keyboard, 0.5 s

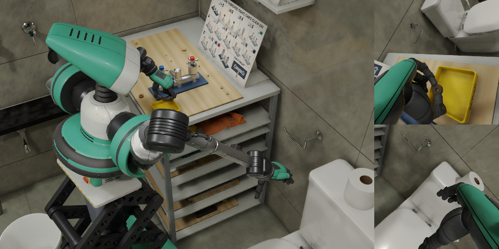R 233 1113 930, 0 100 0, 78 0 63, 96, tips 15 -12 123, 21 106 124, 4 106 125, -13 107 122, -28 104 102. L -133 1149 1447, 1 100 0, -95 1 32, 8, tips 18 -31 106, 18 -62 108, 6 -45 63, -10 -43 56, -22 -41 51. Base. Camera 2045, -2 67 75, 100 4 0

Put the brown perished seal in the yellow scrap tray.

L> d2 f16 s3 x8
